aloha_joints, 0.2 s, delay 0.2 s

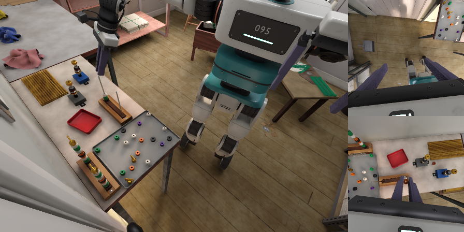R joints 85 91 -77 113 -104 83 51, 433 -505 201, 33 -18 -93, -49 -87 0, 16. L joints 131 38 -95 100 126 -104 65, 380 159 393, 0 0 -100, 0 -100 0, 128. Torso joints 394. Base. Camera 802 9 667, -56 -25 -79, -49 87 8
[2.290, 0.655, -1.653, 1.738, 2.201, -1.819, 1.142, 1.00, 1.484, 1.586, -1.343, 1.968, -1.813, 1.457, 0.893, 0.12, 0.394, 0.000, 0.000, 0.000]

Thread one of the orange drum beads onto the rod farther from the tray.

[2.289, 0.654, -1.653, 1.737, 2.201, -1.819, 1.141, 1.00, 1.478, 1.570, -1.344, 1.942, -1.819, 1.450, 0.885, 0.10, 0.394, 0.000, 0.000, 0.000]
